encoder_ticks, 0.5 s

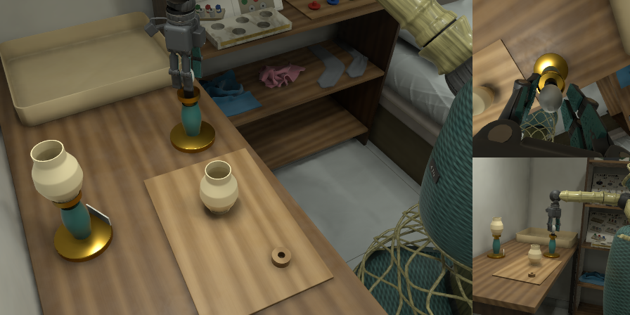R joints 125 34 66 88 -61 -89 62, 792 -149 1002, -1 0 -100, -24 -97 0, 47. Torso joints 438. Base. Camera 611 720 1597, 5 -71 -70, -100 -7 0
3469,2433,2799,3054,1349,1040,2755,47,438,0,0,2048

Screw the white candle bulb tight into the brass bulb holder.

3413,2451,2883,3057,1297,996,2094,47,438,0,0,2048
